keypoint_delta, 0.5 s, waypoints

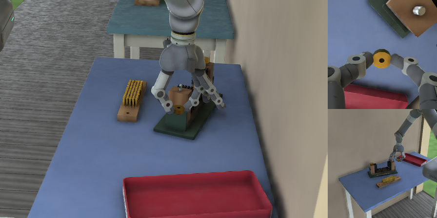R 64 609 1203, 0 100 0, 93 0 36, 25, tips 0 -26 175, 30 95 177, 0 22 177, -30 108 170. Camera 729, 2 46 89, 100 -4 0

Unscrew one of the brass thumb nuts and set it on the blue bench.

R499547483514501530485501472t500512496i500500500m500482493r500501499
